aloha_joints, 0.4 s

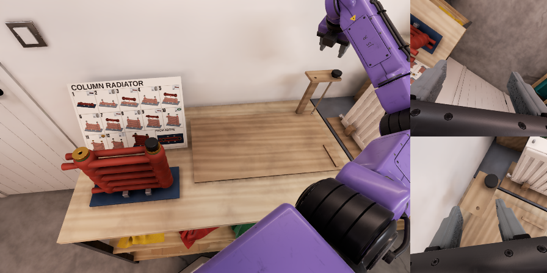R joints 161 93 46 83 6 124 16, 406 -739 378, 10 -59 -80, -99 -17 0, 52. L joints 169 2 -19 86 33 -100 12, 469 372 460, 0 0 -100, 0 100 0, 94. Torso joints 836. Base. Head -33 52. Camera 113 -41 695, 52 -34 -78, -54 -84 0
[2.955, 0.027, -0.330, 1.509, 0.572, -1.742, 0.203, 1.00, 2.806, 1.615, 0.798, 1.449, 0.100, 2.170, 0.282, 0.55, 0.836, 0.000, 0.000, 0.000, -0.574, 0.902]

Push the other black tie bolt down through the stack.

[2.955, 0.027, -0.329, 1.508, 0.571, -1.742, 0.204, 1.00, 2.626, 1.731, 0.908, 1.323, 0.197, 1.730, 0.368, 0.55, 0.836, 0.000, 0.000, 0.000, -0.572, 0.901]
